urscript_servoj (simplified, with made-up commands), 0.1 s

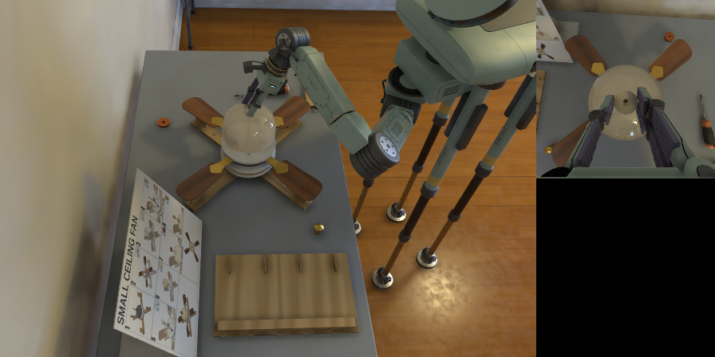R joints -46 107 58 116 82 97 -58, 670 -129 1038, 40 -12 -91, -28 -96 0, 35. Torso joints 588. Base. Camera 1072 823 2042, -27 -54 -79, -92 39 5
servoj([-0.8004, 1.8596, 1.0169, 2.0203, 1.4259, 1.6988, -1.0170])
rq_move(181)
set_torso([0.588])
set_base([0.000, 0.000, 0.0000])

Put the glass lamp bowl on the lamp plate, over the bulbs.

servoj([-0.8065, 1.8524, 1.0224, 2.0342, 1.4313, 1.6929, -1.0214])
rq_move(198)
